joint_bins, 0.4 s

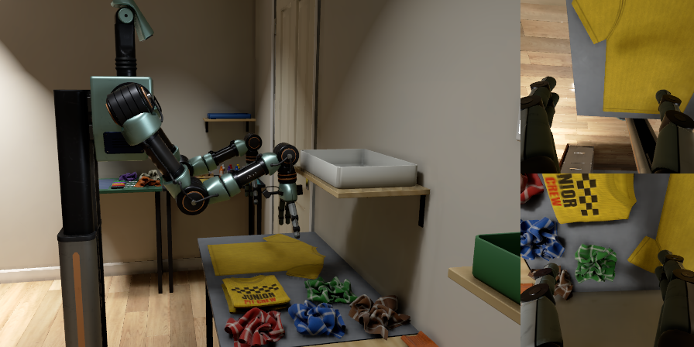R joints 26 -12 91 -12 -112 -90, 550 -165 981, 8 0 -100, 0 100 0, 126, tips 0 -75 146, 12 74 147, -12 74 147. L joints 24 15 91 15 -114 90, 523 330 965, 0 0 -100, 0 -100 0, 126, tips 0 75 145, 12 -74 147, -12 -74 147. Torso joints 818. Base. Camera 154 -1535 1413, 21 96 -18, 98 -21 1

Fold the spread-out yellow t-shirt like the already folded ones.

128 128 128 128 128 128 255 128 128 128 128 128 128 128 128 128 128 128 128 128 128 128 255 128 128 128 128 128 128 128 128 128 128 133 141 128
